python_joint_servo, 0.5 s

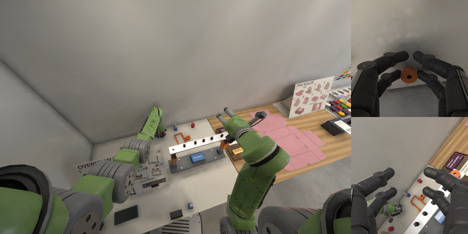R joints -1 -30 48 138 139 118 -90, 459 -198 1254, 87 -1 -50, -33 -77 -55, 45, tips 19 -31 147, 18 30 146, -18 30 146, -18 -30 146. L joints -4 37 4 37 152 93 74, 614 160 824, 1 0 -100, -13 99 0, 6, tips 19 12 144, 18 -9 143, -18 -20 146, -18 20 147. Torso joints 825. Base. Camera 110 5 1667, 63 4 -77, 7 -100 0
right.servo_j([-0.018, -0.529, 0.841, 2.411, 2.420, 2.061, -1.572])
right.gripper.move(0.045)
right.move_thumb(0.019, -0.031, 0.147)
right.move_index(0.018, 0.030, 0.146)
right.move_middle(-0.018, 0.030, 0.146)
right.move_ring(-0.018, -0.030, 0.146)
left.servo_j([-0.070, 0.654, 0.069, 0.640, 2.657, 1.619, 1.288])
left.gripper.move(0.006)
left.move_thumb(0.019, 0.012, 0.144)
left.move_index(0.018, -0.009, 0.143)
left.move_middle(-0.018, -0.020, 0.146)
left.move_ring(-0.018, 0.020, 0.147)
torso.move(0.825)
base.move(0.000, 0.000, 0.000)

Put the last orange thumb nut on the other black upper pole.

right.servo_j([-0.018, -0.528, 0.841, 2.409, 2.420, 2.060, -1.572])
right.gripper.move(0.044)
right.move_thumb(0.019, -0.030, 0.146)
left.servo_j([-0.072, 0.592, 0.143, 0.714, 2.607, 1.734, 1.239])
left.gripper.move(0.022)
left.move_thumb(0.019, 0.019, 0.147)
left.move_index(0.018, -0.019, 0.147)
left.move_middle(-0.018, -0.019, 0.147)
left.move_ring(-0.018, 0.018, 0.146)
